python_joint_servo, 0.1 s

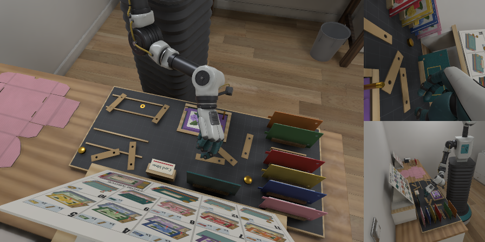R joints 10 15 84 -30 -63 23, 476 -461 63, -10 -51 -85, 91 -39 13, 19, tips 15 30 124, 24 64 126, 6 64 125, -10 40 66, -21 39 59. Torso joints 428. Base. Camera 621 -738 725, -34 41 -85, 80 60 -3
arm.servo_j([0.172, 0.268, 1.458, -0.526, -1.102, 0.399])
arm.gripper.move(0.019)
arm.move_thumb(0.015, 0.030, 0.124)
arm.move_index(0.024, 0.064, 0.126)
arm.move_middle(0.006, 0.064, 0.125)
arm.move_ring(-0.010, 0.040, 0.066)
arm.move_little(-0.021, 0.039, 0.059)
torso.move(0.428)
base.move(0.000, 0.000, 0.000)

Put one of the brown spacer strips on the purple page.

arm.servo_j([0.213, 0.265, 1.427, -0.512, -1.170, 0.545])
arm.move_little(-0.021, 0.039, 0.060)
